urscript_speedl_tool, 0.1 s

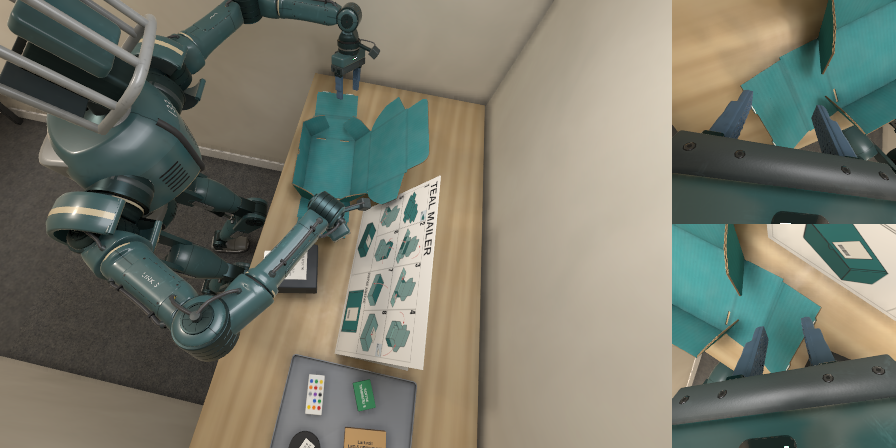R 27 768 340, 10 95 29, 52 20 -83, 41. L 73 763 816, 5 95 -30, -67 -19 -72, 72. Base. Camera 1655, 4 92 40, 100 -4 0

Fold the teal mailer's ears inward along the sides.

speedl(in_tool([0.047, -0.090, 0.014, 0.08, 0.18, -1.12]), a=5) # right
rq_move(67) # right
speedl(in_tool([0.057, 0.090, 0.005, -0.15, 0.19, 1.18]), a=5) # left
rq_move(1) # left
set_base([0.000, 0.000, 0.00])
